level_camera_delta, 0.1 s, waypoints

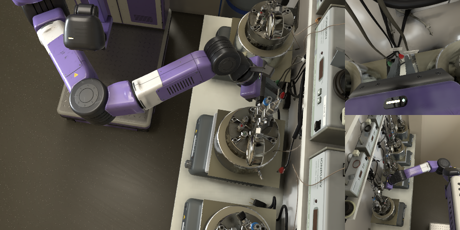R 287 985 387, 68 72 -11, -16 0 -99, 17. Camera 1145, -1 95 32, 100 1 0

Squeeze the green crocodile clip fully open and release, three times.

R498500500501500500500
